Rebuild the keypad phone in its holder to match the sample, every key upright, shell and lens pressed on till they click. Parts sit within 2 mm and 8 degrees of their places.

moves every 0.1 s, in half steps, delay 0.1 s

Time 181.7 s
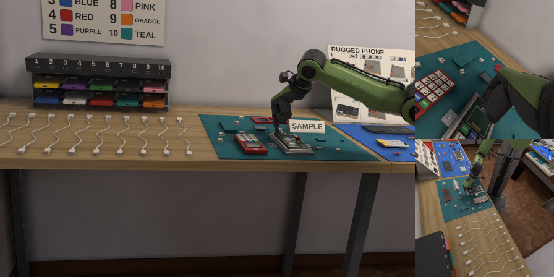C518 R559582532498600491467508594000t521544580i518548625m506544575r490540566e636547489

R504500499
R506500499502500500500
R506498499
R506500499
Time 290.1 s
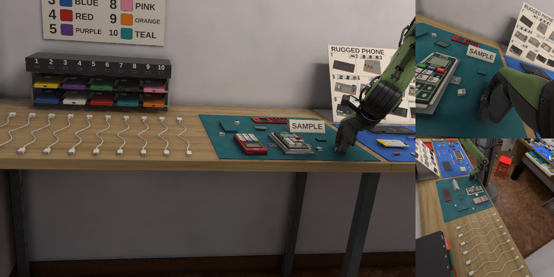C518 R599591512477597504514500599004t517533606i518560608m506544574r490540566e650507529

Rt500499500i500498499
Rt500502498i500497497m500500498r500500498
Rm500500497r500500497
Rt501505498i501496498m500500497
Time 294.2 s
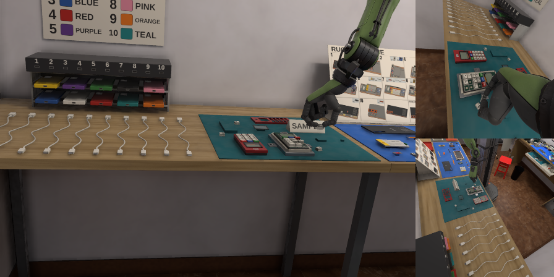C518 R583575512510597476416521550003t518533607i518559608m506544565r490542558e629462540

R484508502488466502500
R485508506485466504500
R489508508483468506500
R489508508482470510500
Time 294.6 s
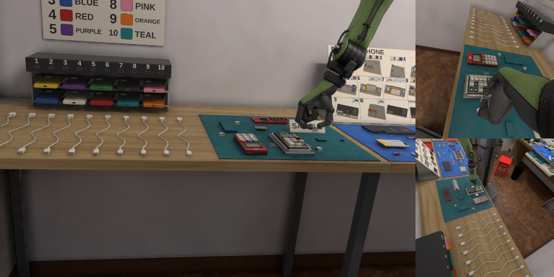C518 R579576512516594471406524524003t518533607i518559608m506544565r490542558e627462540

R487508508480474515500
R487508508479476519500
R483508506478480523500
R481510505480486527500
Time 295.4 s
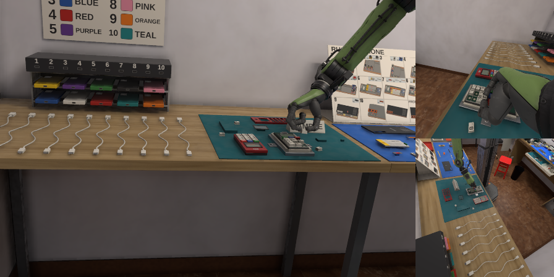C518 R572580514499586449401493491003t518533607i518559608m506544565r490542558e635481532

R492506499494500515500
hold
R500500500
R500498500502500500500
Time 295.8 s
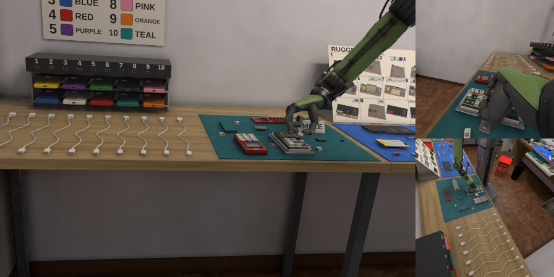C518 R569581514489582444402480490003t518533607i518559608m506544565r490542558e635489527

hold
hold
hold
R500512498508500501500
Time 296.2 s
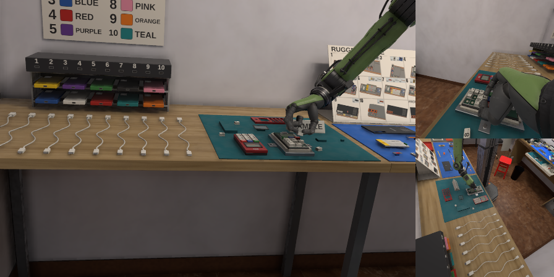C518 R569581514489582444403480490003t518533607i518559608m506544565r490542558e635488527

R501522496516500500500
R501518496514500502500
R500510498
hold
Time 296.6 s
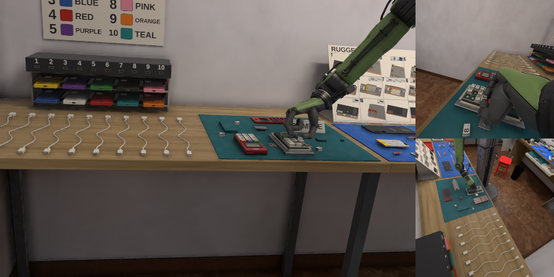C518 R569585514488586451403480488003t518533607i518559608m506544565r490542558e636489527

R500502500502500500500
R502500502
R504498503500500500500
R504500503t499504497i501495498
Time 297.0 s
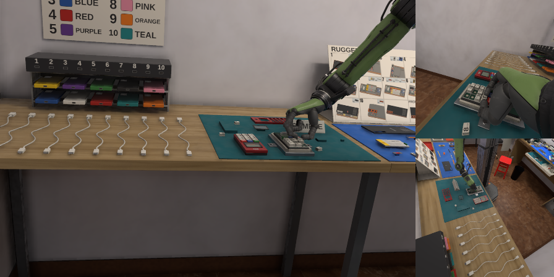C518 R569585514488587452403480488003t518533607i518559608m506544565r490542558e636490527

hold
R502500500
hold
Rt499503498i500496498
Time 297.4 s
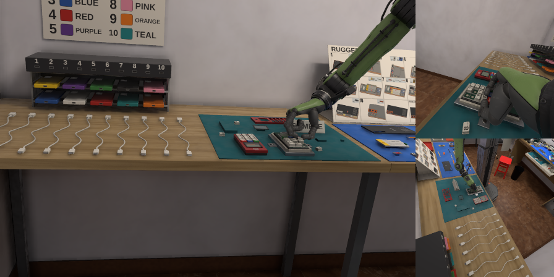C518 R569585514488587452403480488003t517534606i519559609m506544565r490542558e636490527

Rt500501499i500499499
Rt500499500i500501500
Rt500497501i500502500
Rt500496501i500503500
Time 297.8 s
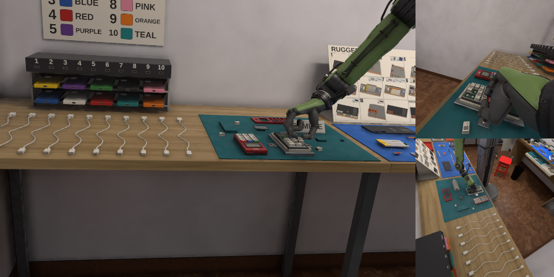C518 R570585515488587452403480488003t517533606i518560609m506544565r490542558e636489527

Rt500495501i499506500m500500501r500500501
Rt500498500i499504499m500499505r500499504
Rm500500506r500499505
Rm500500506r500499505
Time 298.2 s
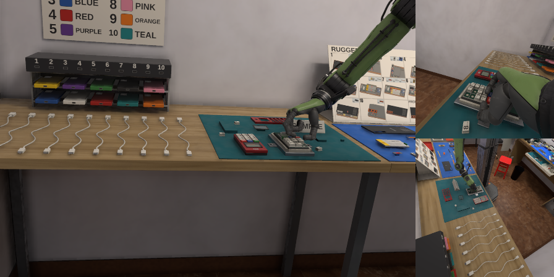C518 R570585515488587452403480488010t517529607i517565608m506543568r490542560e637489527

Rm500500505r500499504
Rr500499503
Rm500500502
Rr500500501
R500498500t500501500
R500490500500496500500t500503499i500497499m500500499
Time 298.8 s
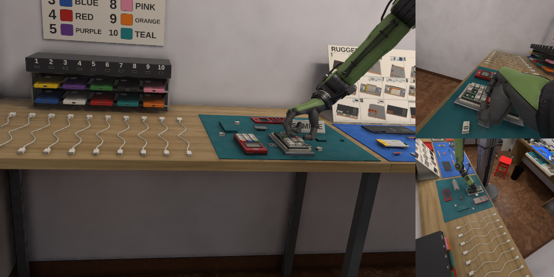C518 R570585515488587452403480488010t517529607i517565608m506543574r490540565e636490527

R502482498502490502500t500502500i500498500m500500501
R511484496512482502500t500502499i500498499m500501500
R521492493522478499500t501503499i501497499m500500497r500500497
R529496492527478498500t500499500i500499500m500501500r501500500
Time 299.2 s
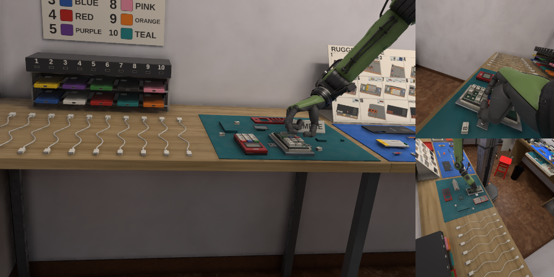C518 R570583514491588454404480480007t517531606i518564608m506543574r490540566e636486529

R533498493527478496500t500501499i500497499m500500499r500500499
R533498493527478496500t500498501i500501501m500500502r500500502
R534496491527480494500
R531496493525482494500
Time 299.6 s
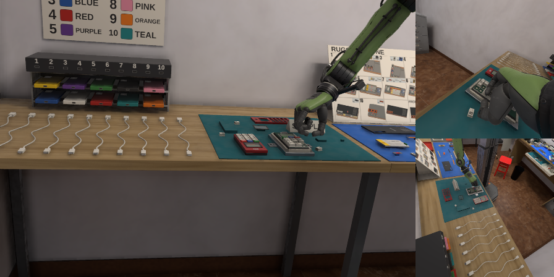C518 R577582514499596472409488461005t518532605i518562607m506544573r490540565e637478534

R527496494521486495500
R517498496512492498500
R506498499
hold
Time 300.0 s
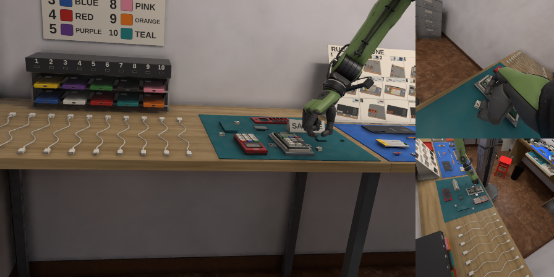C518 R583582513505599487413498451007t518531606i518563608m506544574r490540566e636472537

R500498500500500500500
hold
R500506500
R500516500e502516500
R500520498e500520500
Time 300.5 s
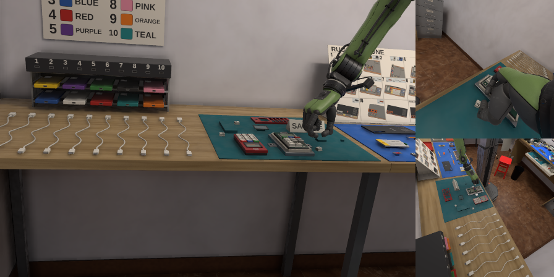C518 R583582513505599487413498451007t518531606i518563608m506544574r490540566e636472537

hold
R500502500
hold
hold
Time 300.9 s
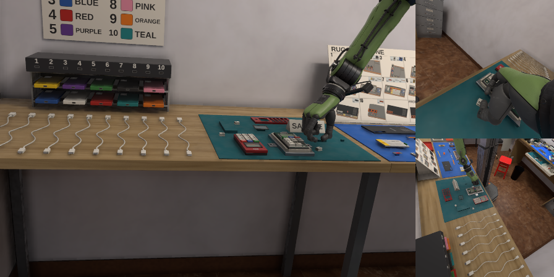C518 R583585513505599487413498451007t518531606i518563608m506544574r490540566e636475537

hold
hold
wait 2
R503514496503500507500
R503528494504500513500
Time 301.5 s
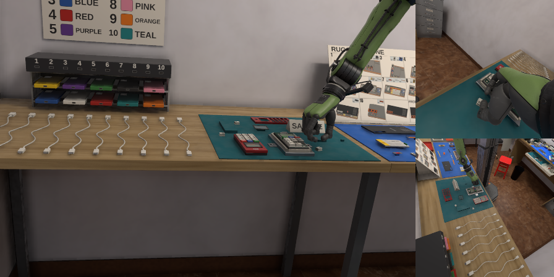C518 R583585513504599488413498451007t518531606i518563608m506544574r490540566e636475537

R503526496502502510500
R502516500501500506500
R500508500501500504500
hold
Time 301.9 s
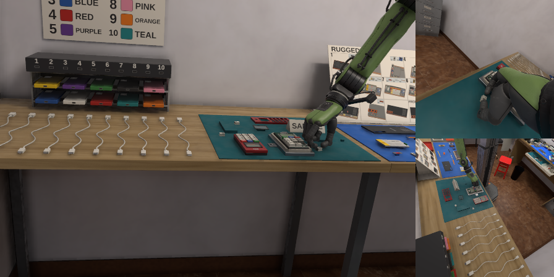C518 R583590513498599489413493451007t518531606i518563608m506544574r490540566e641481534

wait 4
R500498498500500500500
hold
hold
hold
Rt500505500i500495500
hold
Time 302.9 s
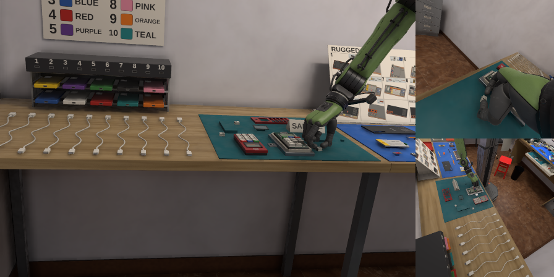C518 R583590512497599489413493451007t518531606i518563608m506544574r490540566e641481534

Ri501495500
Rt500499500i500499499
Rt500500498i500497497m500500499r500500499
Rt500502498i500496497m500500497r500500497
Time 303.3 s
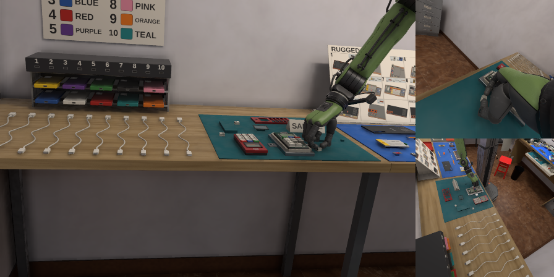C518 R583590512497599489413493451003t518533607i518560608m506544574r490540566e641481534

hold
Rt500504498m500500497r500500497
Rm500500497r500500497
Rm500500497
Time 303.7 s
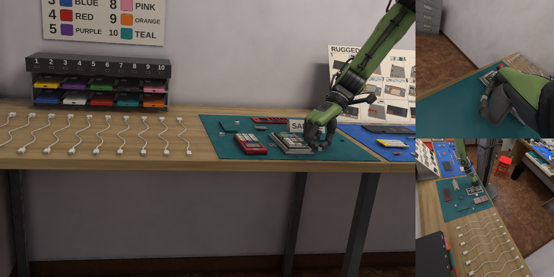C518 R583590513497599489413493451003t518533606i518559607m507544570r490540563e641481534

Ri501496499m500500497r500500497
R500494500500498500500
R500484500500492500500m500500497r500501498
R500472500495492495500
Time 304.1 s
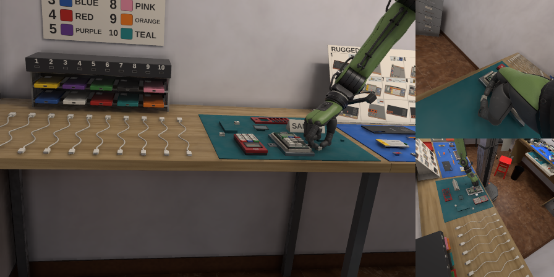C518 R583589512498599489414493450003t518533606i519559608m507544567r490541559e641481534

R498458502486498486500
R495452503481502479500m500501499r500501499
R495450503480504475500
R497454504481504475500
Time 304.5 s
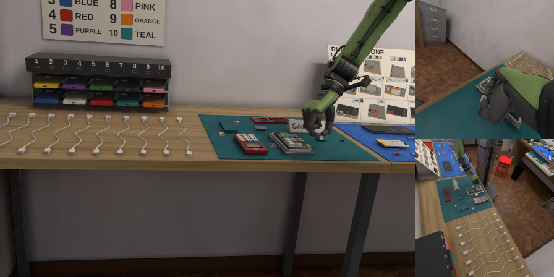C518 R583581513509597479414497449003t518533606i519559608m507544565r490542558e634472538

R498460502485502476500
R500474502490502482500
R500488500
R500496500
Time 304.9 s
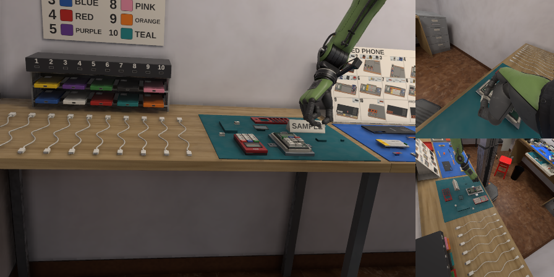C518 R583574513523592470413506450003t518533606i519559608m507545564r490542558e624464540

hold
R500498500500500500500
hold
hold
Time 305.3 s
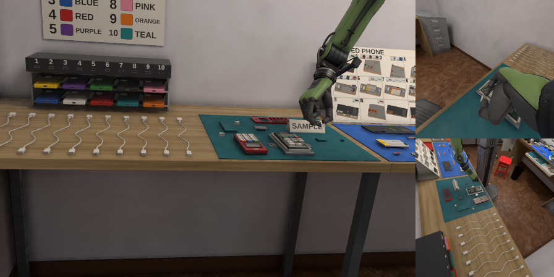C518 R583573513524592469414506450003t518533606i519559608m507545564r490542558e624463540

R500500498 B502500497
B509500491
B520500482
B531499474
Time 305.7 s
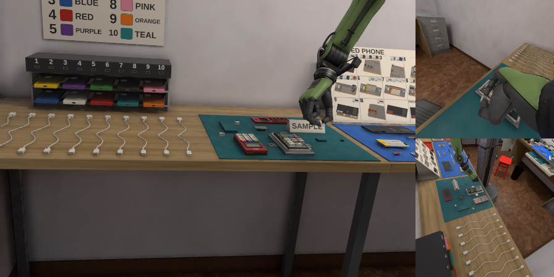C518 R583573513523592469413505452003t518533606i519559608m507545564r490542558e624463539

B540499465
B548498458
R500500500 B555498452
B561497447
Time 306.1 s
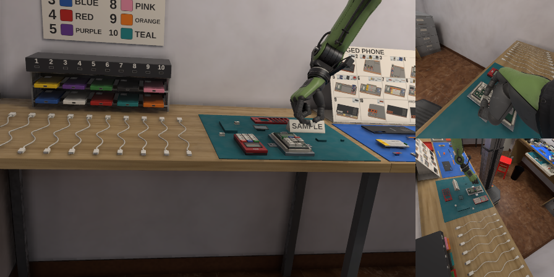C518 R576573514519592467408506462003t518533606i519559608m507545564r490542558e620463537

B565497444
B568496442
B569496442
B567496443
